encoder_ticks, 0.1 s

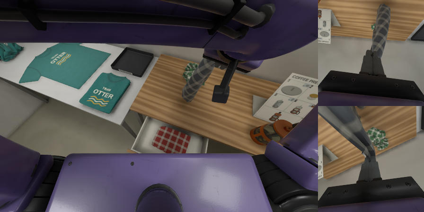R joints 138 33 58 70 78 114 -151, 594 -266 1300, 21 -9 -97, 62 78 7, 3. L joints 166 0 72 98 -31 -61 75, 358 -174 1320, 55 -34 -76, 52 85 0, 5. Torso joints 824. Base. Head 0 62. Camera 115 0 1522, 47 0 -88, 0 -100 0
3613,2428,2710,2844,2941,3344,335,3,3939,2044,2871,3159,1690,1358,2901,5,824,0,0,2048,2049,2754

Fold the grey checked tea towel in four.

3610,2432,2711,2850,2931,3324,352,0,3943,2052,2878,3166,1696,1355,2901,0,824,0,0,2048,2049,2754
